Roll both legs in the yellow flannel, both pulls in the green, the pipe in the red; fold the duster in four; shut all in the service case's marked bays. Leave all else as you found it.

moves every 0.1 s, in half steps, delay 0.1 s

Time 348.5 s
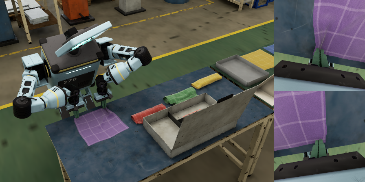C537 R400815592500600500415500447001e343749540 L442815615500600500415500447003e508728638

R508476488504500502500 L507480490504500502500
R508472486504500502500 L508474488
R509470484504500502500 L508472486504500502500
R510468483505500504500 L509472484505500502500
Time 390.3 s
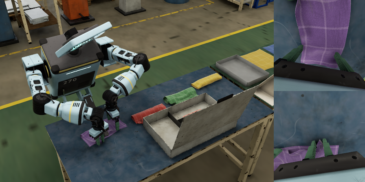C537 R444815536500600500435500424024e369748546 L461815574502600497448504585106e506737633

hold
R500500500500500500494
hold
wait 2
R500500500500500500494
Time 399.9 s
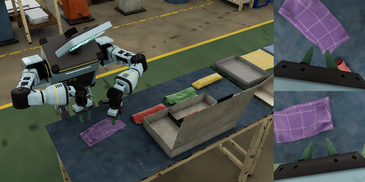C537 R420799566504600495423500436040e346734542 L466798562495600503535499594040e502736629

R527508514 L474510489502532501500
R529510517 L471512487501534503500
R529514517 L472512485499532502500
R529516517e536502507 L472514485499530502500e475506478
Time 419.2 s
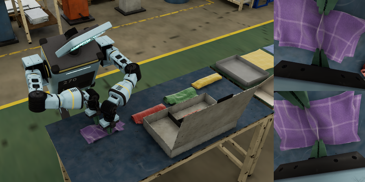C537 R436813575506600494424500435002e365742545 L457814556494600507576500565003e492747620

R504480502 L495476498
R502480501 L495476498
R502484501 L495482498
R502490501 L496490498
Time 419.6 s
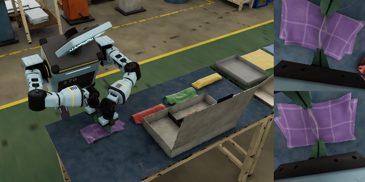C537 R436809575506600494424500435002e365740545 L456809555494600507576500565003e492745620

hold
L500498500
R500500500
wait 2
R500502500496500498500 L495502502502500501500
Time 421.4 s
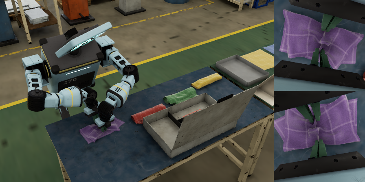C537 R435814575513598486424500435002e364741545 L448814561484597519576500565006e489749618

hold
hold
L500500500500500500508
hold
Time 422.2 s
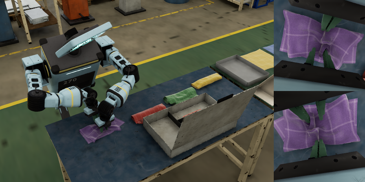C537 R435814575512598486424500435002e364741545 L448812560484597518576500565030e490748618

L502474496
L502476495
L502480495500500500505
R500502500502500501500 L506488492497500497500
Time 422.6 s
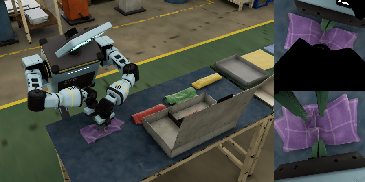C537 R435814575512598486424500435002e364741545 L448808560484597518576500565035e489746618

R500502500505500504500 L511492485493500495503
R500504500508500508500 L515496480489500491500
R502504501509500509500 L515498480485500489500
R500504500508500506500 L514498484487500490500
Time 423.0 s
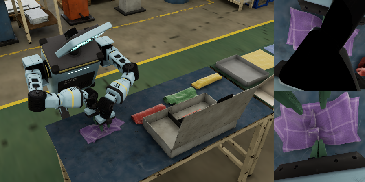C537 R435814575509599490424500435002e364741545 L451806556490599512576500565038e489744618

R500502500505500504500 L512498488491500491500e500488500
R500502500503500503500 L508500492e499488502
R500500500502500501500 L502500496498500499503
L500500500
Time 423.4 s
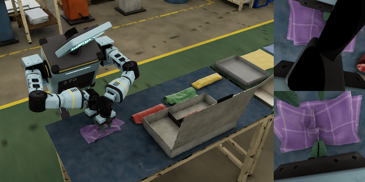C537 R435815575505600493424500435002e365742545 L453806554494600507576500565040e489742619

hold
hold
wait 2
R500500500498500499500 L500506500500504500500
R500500500496500498500 L502512501499508497497
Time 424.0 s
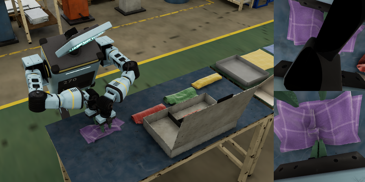C537 R435815575506600493424500435002e365742545 L453806554494600506577500564041e490742619

R500500500497500497500 L503520503497510497500
R500500500497500497500 L502524505495512498500
R500500500495500496500 L503526503495510498500
L504522502497506497500
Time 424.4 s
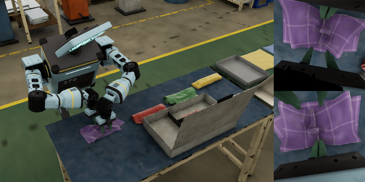C537 R435815575508599491424500435002e364742545 L453810555497600504581500559041e491744619

L499518502498504499500
L498516499
L500514500
L500512500
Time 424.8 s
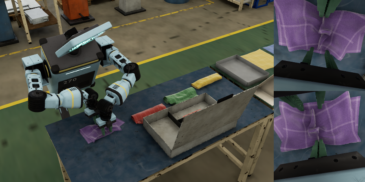C537 R435814575509599490424500435002e364742545 L454814555498600503582500557038e491746619

L500508500500500500497
L500506500501500498509
hold
hold
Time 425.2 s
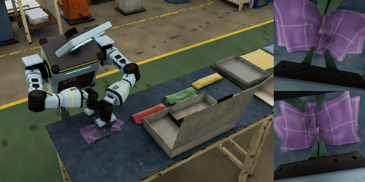C537 R435814575509599490424500435002e364742545 L453815555498600503582500557037e491747619

L502508501500500500500
hold
hold
L500508500501500498496
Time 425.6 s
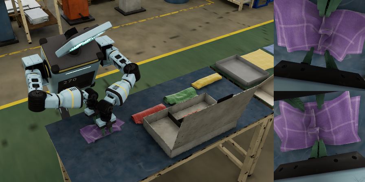C537 R435814575509599490424500435002e364742545 L453815555498600503582501557037e491747619

L500508500502500501490
L502508501502500501495
L502508501501500498497
L502508501501500498500
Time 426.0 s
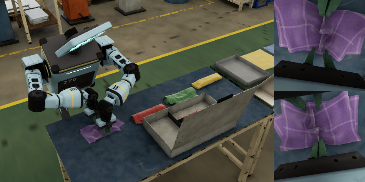C537 R435814575509599490424500435002e364742545 L453815555497600503582500557025e491747619

L502508501502500501497
hold
L501508503501500498495
L501508503501500498500
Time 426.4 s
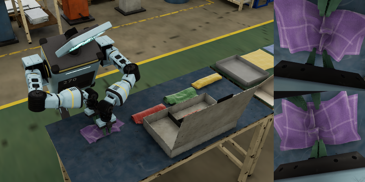C537 R435814575509599490424500435002e364742545 L453815555497600503582500557018e491747619

L502508501502500501496
hold
L502506501501500498496
L502508501501500498500
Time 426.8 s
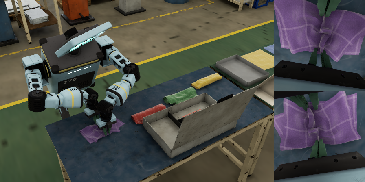C537 R435814575509599490424500435002e364742545 L454815555497600504583500556012e491747619

L500508500502500501497
hold
L501506503500500500497
hold
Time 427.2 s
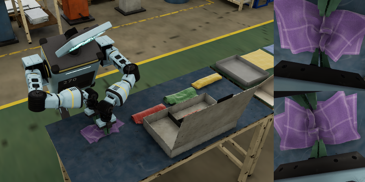C537 R435814575509599490424500435002e364742545 L453815555497600504583500556000e491747619

L502508501
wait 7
L502506501499500497509
L501506503495500496517
hold
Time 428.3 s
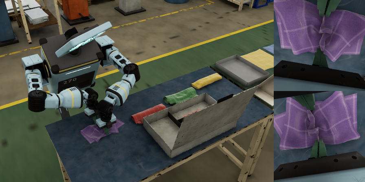C537 R435814575509599490424500435002e364742545 L453815555497600503583500556000e491747619

hold
hold
L500506500500500500510
hold
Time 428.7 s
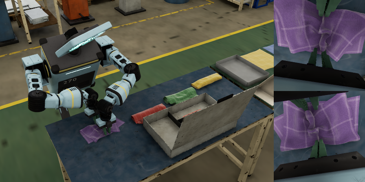C537 R435814575509599490424500435002e364742545 L454815555499600501583500556017e491747620

L500506500500500500509
hold
L500506500500498500510
hold
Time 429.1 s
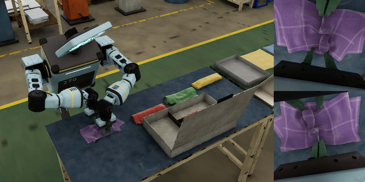C537 R435814575509599490424500435002e364742545 L454815555499600501583501556042e492747620

L497506501500500500510
hold
L500506500501500498509
hold
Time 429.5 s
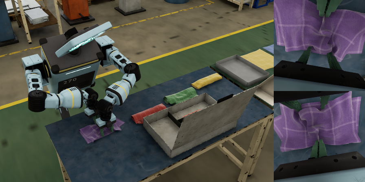C537 R435814575509599490424500435002e364742545 L453815555499600501582501557060e491747620

L500506500500500500510
Le500498500
hold
hold
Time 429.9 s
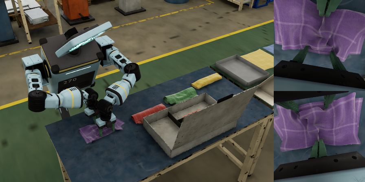C537 R435814575509599490424500435002e364742545 L454815555499600501583501556072e492746620

hold
L500500500
L500494500503500499490
L499492502507500503490
L499494502512500508490
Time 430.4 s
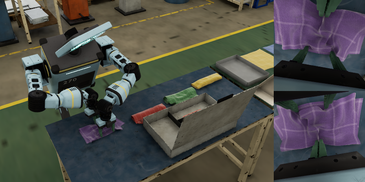C537 R435814575509599490424500435002e364742545 L454815555499600502583500556072e491746619

L499498502514500508494
L499498502514500508487
L499498502513500510500
L499498502513500510500
